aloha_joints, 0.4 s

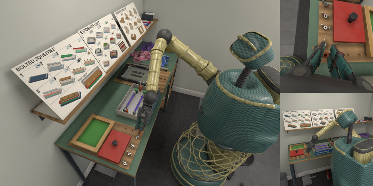R joints 123 19 59 118 -89 -35 39, 635 159 77, 25 43 -87, 86 -51 0, 18. Torso joints 492. Camera 602 747 937, 4 -74 -68, -100 -8 2
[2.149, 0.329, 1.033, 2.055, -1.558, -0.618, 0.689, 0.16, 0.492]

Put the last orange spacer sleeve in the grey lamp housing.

[2.190, 0.388, 1.110, 2.040, -1.394, -0.697, 0.528, 0.00, 0.492]
